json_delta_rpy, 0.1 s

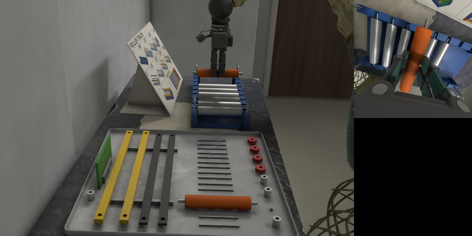R 550 -393 907, 0 1 -100, -6 -100 -1, 31. Base. Camera 720 989 1335, -1 -91 -41, -100 1 1

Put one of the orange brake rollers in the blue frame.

{"arm": {"position": {"x": -1.0, "y": -8.8, "z": -0.2}, "grip": 0.00}}
